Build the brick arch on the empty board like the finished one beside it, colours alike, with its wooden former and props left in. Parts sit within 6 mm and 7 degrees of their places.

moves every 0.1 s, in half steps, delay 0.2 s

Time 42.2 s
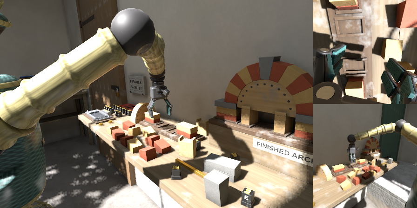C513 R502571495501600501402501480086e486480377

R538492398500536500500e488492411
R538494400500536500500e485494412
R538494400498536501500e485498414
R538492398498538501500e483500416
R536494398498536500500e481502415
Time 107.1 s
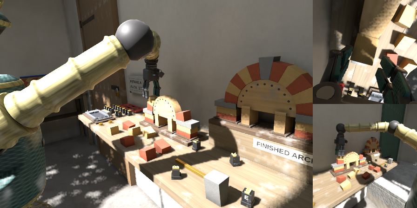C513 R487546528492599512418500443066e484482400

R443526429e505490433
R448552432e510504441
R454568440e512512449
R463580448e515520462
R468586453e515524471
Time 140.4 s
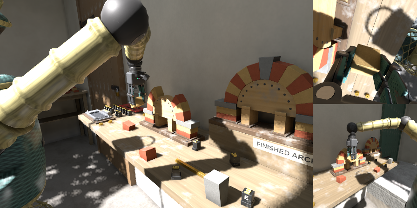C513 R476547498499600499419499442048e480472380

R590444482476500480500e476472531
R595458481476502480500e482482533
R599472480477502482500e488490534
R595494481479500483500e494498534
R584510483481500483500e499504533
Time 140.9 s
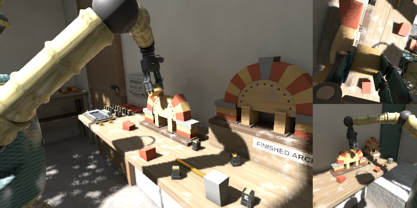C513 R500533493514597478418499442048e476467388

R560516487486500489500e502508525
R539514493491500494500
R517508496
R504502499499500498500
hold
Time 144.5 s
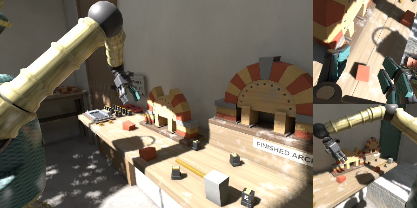C513 R458558521538585464431500427072e458465432

R454568520498494500500e489528547
R466550515e491522537
R477534509e495516523
R491516504
R498504501
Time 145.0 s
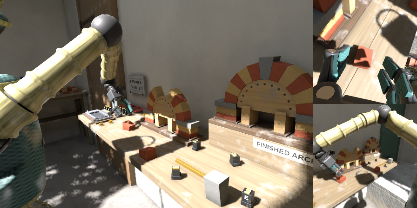C513 R447574526541584464434500425072e455472444

hold
hold
R507522496500498500489
R512544491
R515554489e517526506
R512554491e519528506
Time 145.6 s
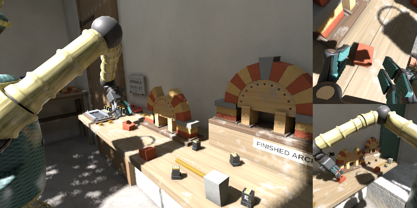C513 R448578525541584465435500424063e456474444

R511544490e513520507
R506528493e507512504
R500512498e504506501
R500502500e500502500
hold
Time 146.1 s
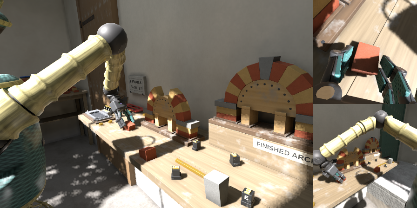C513 R450589523541584465435500424061e459479446

R500500500500500498475
hold
hold
hold
hold
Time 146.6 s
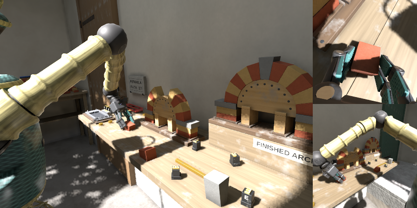C513 R450589523542584465435500424047e459478446

hold
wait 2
R500478500
R500452498501502502500e502478476
R502422492508504510500e517470446
R505404487516506518500e531464419
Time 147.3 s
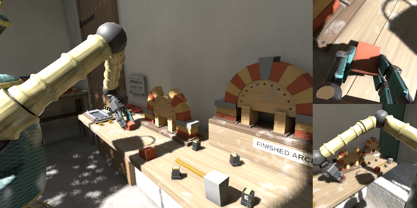C513 R451585523541584465435500424048e459476444

R513396480521506523500e542466397
R518398473525508526500e549478384
R528402469526508529500e551490376
R539406466526508529500e549498376
R549410464527508527500e547508377
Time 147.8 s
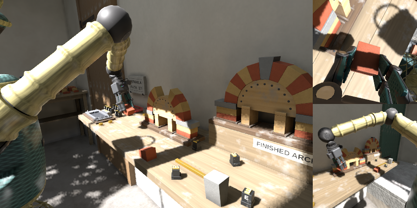C513 R455558517520596482430501429048e470469416

R556418462527508527500e546520381
R566426464527508527500e543530385
R574432466527508525500e539538394
R581442470527508525500
R588450475529508525500
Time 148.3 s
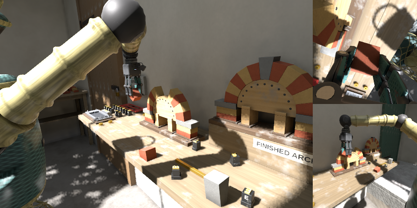C513 R471537507494600507425500434048e482475384

R594462483529508523500
R600472493530508521500e533564446
R595492508528508521500e534570469
R581510521527508518500e530566486
R556520525520506513500
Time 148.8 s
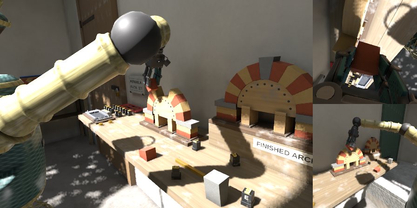C513 R497528504474590534420500440048e491491367

R530518521513502507500
R509510514
R499502506502502500500
R498498501
R498498500500500500500
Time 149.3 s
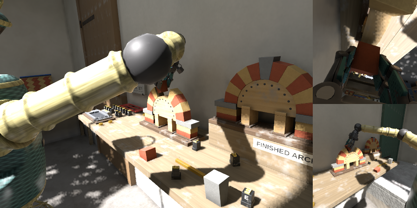C513 R505532509469584544418500442048e494499367

hold
R498510501
R496520501
R496522501
R497518503
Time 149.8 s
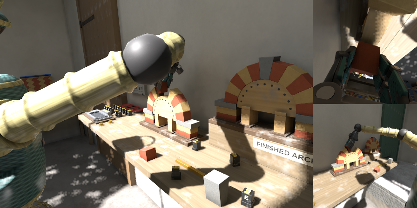C513 R505534509469584544418500442048e495500367

R497510503
R498504501498500500514
hold
R498500500500500500500
hold
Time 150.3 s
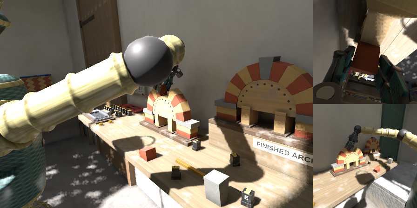C513 R504537509469585544418500442062e495500368

hold
hold
R503480497
R504462491
R500454482e494488488
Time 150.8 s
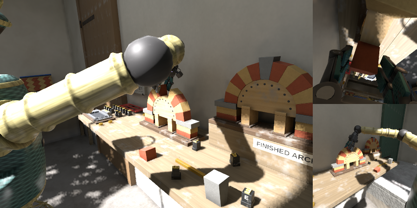C513 R505536509469584544418500442062e495500367

R497458470500500500510e495492476
R486480447e493496449
R474504428e493504424
R466524416e492516410
R465538412e489524405
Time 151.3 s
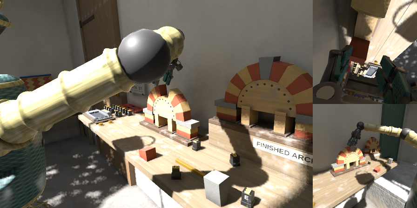C513 R502529497469584544418500442062e493498356

R467548410e487530405
R471552413e486532410
R475556414e484538412
R477560413
R481558413
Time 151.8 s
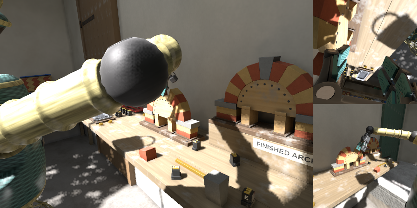C513 R493542473469584544418501442072e489506330

R483558416
R486562417
R489562415
R495562415e465552422
R498562413
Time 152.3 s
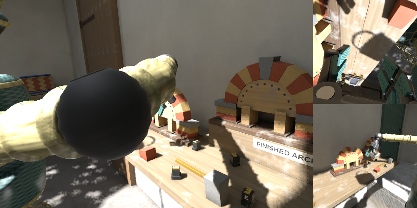C513 R489558450469584544418501442072e481517307

R500558420
R500550430
R499538451
R497524469
R497512487
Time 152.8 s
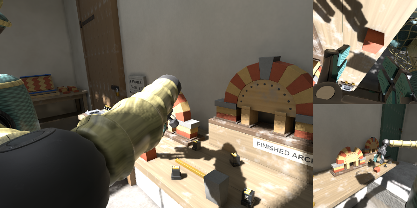C513 R489573430469584544418500442072e470528290

hold
hold
hold
R493520504500502500489
R487542511
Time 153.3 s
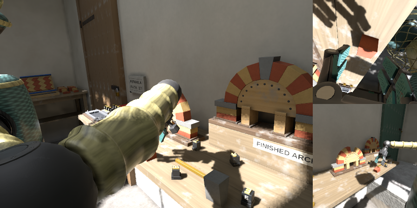C513 R489575428469584544418500442072e469529288

R488554516
R491554514
R491544510
R494528507
R497512503
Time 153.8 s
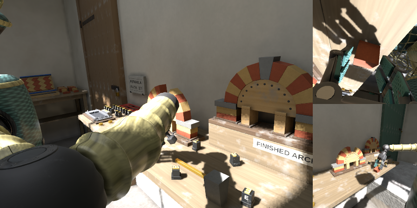C513 R486587431469584544418500443061e471531290

R498504501
hold
R500498500500500500475
hold
R500500502
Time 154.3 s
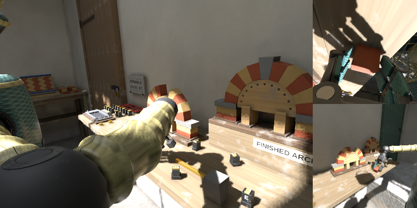C513 R486589431469584544418500443058e471531290

hold
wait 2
R500480502e500502500
R499454506498500500500e503494505
R499426514489500493500
R499406529480500487500
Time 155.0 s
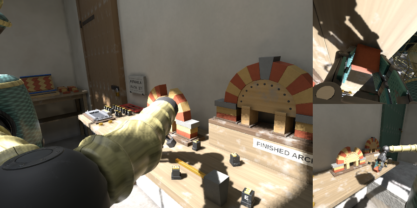C513 R486586431469584544418500443048e472531291

R501404549474500482500
R501412566470500479500
R504422579468498478500e549402624
R508430588468498478500e543404640
R511436593469500476500e532404647
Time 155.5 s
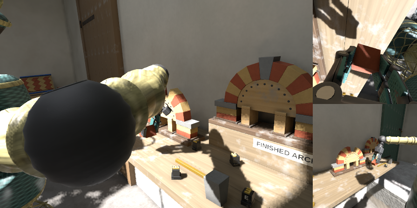C513 R487563443482595525418500443048e482509313

R514438591469500476500e519406648
R516440592469500476500e508412652
R521442593469500476500
R526442592470500477500
R530442591470500477500
